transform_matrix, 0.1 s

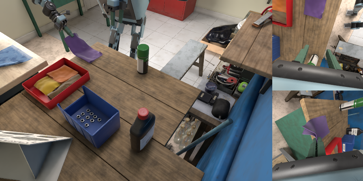R 448 -156 93, 20 74 -64, 17 61 77, 3. L 434 179 243, 20 -6 -98, -94 27 -21, 54. Base. Camera 1281 628 750, -61 -24 -75, -36 93 -1
right matrix: -0.964 0.174 0.201 0.448 0.266 0.613 0.744 -0.156 0.006 0.771 -0.637 0.093; gripper: 0.003
left matrix: -0.272 -0.942 0.198 0.434 -0.962 0.265 -0.059 0.179 0.003 -0.206 -0.978 0.243; gripper: 0.054
base: 0.000 0.000 0.000

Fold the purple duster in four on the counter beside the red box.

right matrix: -0.964 0.194 0.184 0.446 0.267 0.669 0.693 -0.164 0.012 0.717 -0.697 0.104; gripper: 0.000
left matrix: -0.272 -0.942 0.199 0.434 -0.962 0.265 -0.059 0.179 0.003 -0.207 -0.978 0.244
